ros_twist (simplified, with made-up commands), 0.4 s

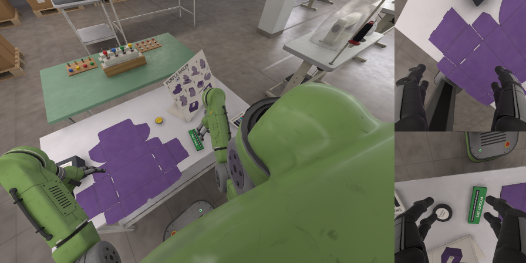R 377 -367 116, -1 0 -100, 16 99 0, 98, tips 18 -58 147, 18 56 147, -18 56 147, -18 -56 147. L 448 212 192, 0 0 -100, 62 -79 0, 126, tips 18 74 147, 18 -74 147, -18 -74 147, -18 74 147. Base. Head -39 57. Camera 87 -45 778, 43 -34 -84, -63 -78 0

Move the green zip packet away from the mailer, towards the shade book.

right_twist: {linear: {x: 0.135, y: 0.109, z: -0.092}, angular: {x: 0.00, y: -0.01, z: -0.28}}
right_gripper: {position: 0.077}
right_thumb: {thumb_x: 0.000, thumb_y: 0.024, thumb_z: 0.000}
right_index: {index_x: 0.000, index_y: -0.015, index_z: -0.001}
right_middle: {middle_x: 0.000, middle_y: -0.015, middle_z: -0.001}
right_ring: {ring_x: 0.000, ring_y: 0.015, ring_z: -0.001}
left_twist: {linear: {x: 0.000, y: 0.000, z: 0.000}, angular: {x: 0.00, y: 0.00, z: 0.00}}
left_gripper: {position: 0.126}
left_thumb: {thumb_x: 0.000, thumb_y: 0.000, thumb_z: 0.000}
left_index: {index_x: 0.000, index_y: 0.000, index_z: 0.000}
left_middle: {middle_x: 0.000, middle_y: 0.000, middle_z: 0.000}
left_ring: {ring_x: 0.000, ring_y: 0.000, ring_z: 0.000}
cmd_vel: {linear: {x: 0.000, y: 0.000}, angular: {z: 0.000}}
head: {pan: 0.00, tilt: 0.00}
